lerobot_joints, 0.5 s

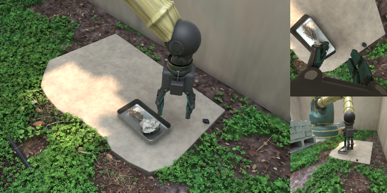R joints 98 12 -45 69 -120 51 74, 748 -700 103, 0 0 -100, 62 -79 0, 67. Torso joints 32. Camera 279 -1078 721, 49 53 -69, 74 -67 1
{"j1.pos": 97.9, "j2.pos": 12.1, "j3.pos": -44.9, "j4.pos": 69.2, "j5.pos": -119.6, "j6.pos": 51.0, "j7.pos": 74.4, "grip.pos": 60, "t1.pos": 31.9}

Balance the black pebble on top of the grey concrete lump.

{"j1.pos": 90.4, "j2.pos": 20.1, "j3.pos": -42.6, "j4.pos": 44.9, "j5.pos": -127.8, "j6.pos": 58.5, "j7.pos": 44.5, "grip.pos": 60, "t1.pos": 31.9}
